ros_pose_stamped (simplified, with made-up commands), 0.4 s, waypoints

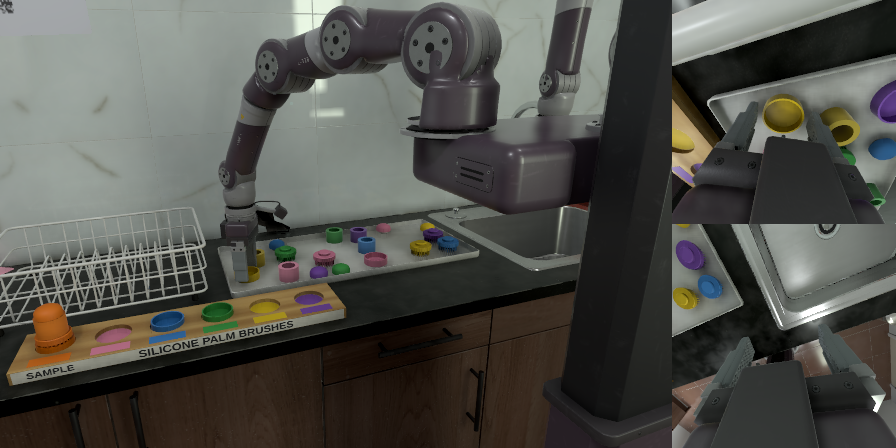R 327 -245 200, 12 -3 -99, -21 -98 0, 94. L 488 427 28, 0 0 -100, 91 -40 0, 71. Base. Camera -492 554 451, 89 -32 -31, -34 -94 -2
right_pose: {position: {x: 0.3269, y: -0.2445, z: 0.2001}, orientation: {x: 0.992, y: -0.104, z: 0.064, w: 0.007}}
right_gripper: {position: 0.0940}
left_pose: {position: {x: 0.4881, y: 0.4266, z: 0.0275}, orientation: {x: 0.838, y: 0.546, z: -0.001, w: 0.001}}
left_gripper: {position: 0.0710}
base: {forward: 0.0000, left: 0.0000, turn_left: 0.000}

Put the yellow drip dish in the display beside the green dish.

right_pose: {position: {x: 0.3271, y: -0.2446, z: 0.2000}, orientation: {x: 0.992, y: -0.104, z: 0.064, w: 0.007}}
left_pose: {position: {x: 0.4882, y: 0.4263, z: 0.0281}, orientation: {x: 0.838, y: 0.546, z: 0.003, w: 0.000}}
left_gripper: {position: 0.0529}
base: {forward: 0.0001, left: 0.0001, turn_left: 0.000}
